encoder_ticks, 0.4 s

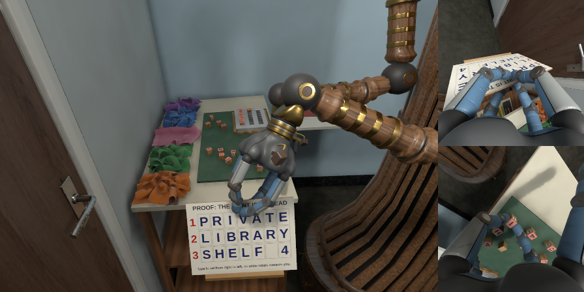R joints 58 -20 -70 103 -19 -95 12, 450 -23 823, 0 -1 -100, 100 -5 0, 15, tips 0 -18 180, 145 0 158, 0 17 180, -146 0 158. L joints -49 -11 49 125 -19 -88 -141, 587 403 1028, 48 43 -76, 58 49 65, 4, tips 0 12 175, 11 0 175, 0 -12 176, -11 -1 176. Torso joints 556. Base. Camera 575 835 1484, 9 -83 -55, -100 -6 -8
2704,1824,1252,3215,1834,968,2186,15,0,-18,180,145,0,158,0,17,180,-146,0,158,1490,1924,2606,3472,1831,1050,442,4,0,12,175,11,0,175,0,-12,176,-11,-1,176,556,0,0,2048

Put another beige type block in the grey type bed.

2702,1822,1249,3237,1831,946,2183,0,0,-15,178,140,0,162,0,14,177,-137,0,164,1490,1924,2605,3472,1830,1049,442,0,-5,-9,159,-23,-18,145,17,26,141,23,14,147,556,0,0,2048
